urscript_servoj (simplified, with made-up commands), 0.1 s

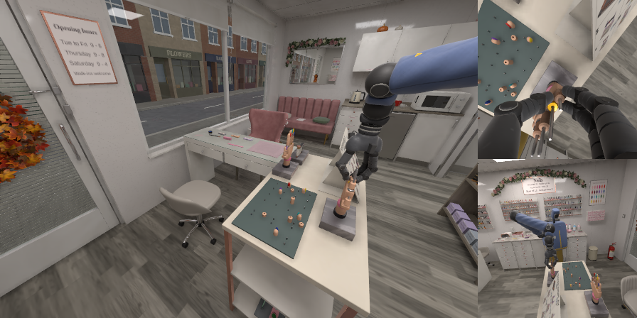R joints 134 29 -131 99 -68 34 -133, 788 -213 1055, 0 0 -100, 28 -96 0, 14, tips 0 -19 177, 15 17 178, -15 17 178. Torso joints 569. Camera 142 26 1413, 83 30 -47, 34 -94 0
servoj([2.3471, 0.5012, -2.2884, 1.7326, -1.1868, 0.6002, -2.3191])
rq_move(232)
set_thumb([0.000, -0.019, 0.177])
set_index([0.015, 0.017, 0.178])
set_middle([-0.015, 0.017, 0.178])
set_torso([0.569])

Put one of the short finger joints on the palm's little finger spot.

servoj([2.3487, 0.5015, -2.2885, 1.7321, -1.1876, 0.6017, -2.3205])
rq_move(228)
set_index([0.015, 0.018, 0.178])
set_middle([-0.015, 0.019, 0.178])
